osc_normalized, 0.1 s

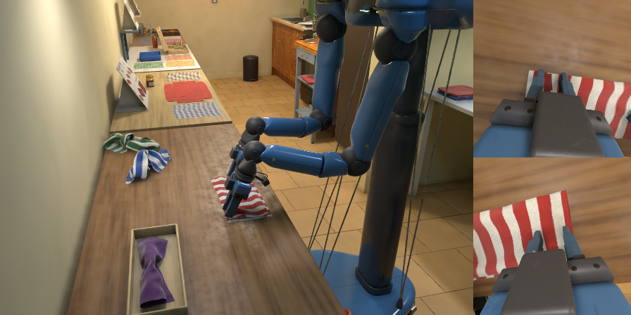R 490 -110 821, 41 0 -91, 0 -100 0, 42. L 549 120 820, 41 0 -91, 0 -100 0, 32. Base. Camera 734 1233 1540, -17 -89 -42, -98 20 -2

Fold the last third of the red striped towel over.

[0.000, 0.000, 0.000, 0.000, 0.000, 0.000, 0.10, 0.000, 0.014, 0.000, 0.001, -0.005, 0.000, -0.13, 0.000, 0.000, 0.000]
